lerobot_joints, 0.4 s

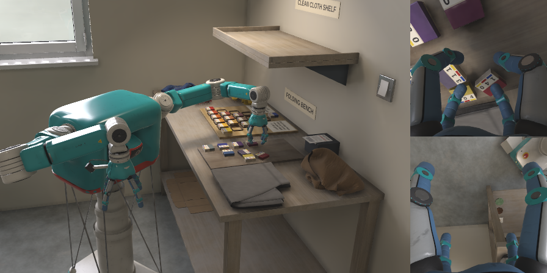R joints 87 81 -55 112 108 -102 -35, 419 -317 956, 0 1 -100, 0 100 1, 126, tips 0 -73 123, 72 0 123, 0 72 123, -72 0 123. L joints 50 90 -33 97 -85 98 96, 437 498 874, 0 0 -100, 27 96 0, 54, tips 0 34 123, 33 0 123, 0 -33 123, -33 0 123. Torso joints 297. Base. Camera 1274 -1111 1623, -53 76 -38, 82 58 1
{"right_j1.pos": 86.9, "right_j2.pos": 80.7, "right_j3.pos": -55.4, "right_j4.pos": 112.2, "right_j5.pos": 108.0, "right_j6.pos": -102.0, "right_j7.pos": -35.3, "right_grip.pos": 100, "right_thumb_x.pos": 0.0, "right_thumb_y.pos": -72.6, "right_thumb_z.pos": 123.2, "right_index_x.pos": 72.4, "right_index_y.pos": 0.0, "right_index_z.pos": 123.3, "right_middle_x.pos": 0.0, "right_middle_y.pos": 72.4, "right_middle_z.pos": 123.3, "right_ring_x.pos": -72.4, "right_ring_y.pos": 0.0, "right_ring_z.pos": 123.3, "left_j1.pos": 49.9, "left_j2.pos": 89.7, "left_j3.pos": -33.0, "left_j4.pos": 96.9, "left_j5.pos": -84.7, "left_j6.pos": 97.7, "left_j7.pos": 95.8, "left_grip.pos": 43, "left_thumb_x.pos": 0.0, "left_thumb_y.pos": 33.7, "left_thumb_z.pos": 123.0, "left_index_x.pos": 33.5, "left_index_y.pos": 0.0, "left_index_z.pos": 123.1, "left_middle_x.pos": 0.0, "left_middle_y.pos": -33.4, "left_middle_z.pos": 122.9, "left_ring_x.pos": -33.3, "left_ring_y.pos": 0.0, "left_ring_z.pos": 122.9, "t1.pos": 296.6, "forward.pos": 0.0, "left.pos": 0.0, "turn_left.pos": 0.0}

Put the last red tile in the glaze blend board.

{"right_j1.pos": 87.0, "right_j2.pos": 80.6, "right_j3.pos": -55.4, "right_j4.pos": 112.2, "right_j5.pos": 108.0, "right_j6.pos": -102.0, "right_j7.pos": -35.4, "right_grip.pos": 100, "right_thumb_x.pos": 0.0, "right_thumb_y.pos": -72.5, "right_thumb_z.pos": 123.2, "right_index_x.pos": 72.3, "right_index_y.pos": 0.0, "right_index_z.pos": 123.3, "right_middle_x.pos": 0.0, "right_middle_y.pos": 72.3, "right_middle_z.pos": 123.3, "right_ring_x.pos": -72.3, "right_ring_y.pos": 0.0, "right_ring_z.pos": 123.3, "left_j1.pos": 58.3, "left_j2.pos": 78.6, "left_j3.pos": -36.9, "left_j4.pos": 91.0, "left_j5.pos": -91.2, "left_j6.pos": 101.8, "left_j7.pos": 101.8, "left_grip.pos": 43, "left_thumb_x.pos": 0.0, "left_thumb_y.pos": 33.5, "left_thumb_z.pos": 123.0, "left_index_x.pos": 32.9, "left_index_y.pos": 0.0, "left_index_z.pos": 123.1, "left_middle_x.pos": 0.0, "left_middle_y.pos": -33.0, "left_middle_z.pos": 122.9, "left_ring_x.pos": -32.9, "left_ring_y.pos": 0.0, "left_ring_z.pos": 122.8, "t1.pos": 296.6, "forward.pos": 0.0, "left.pos": 0.0, "turn_left.pos": 0.0}
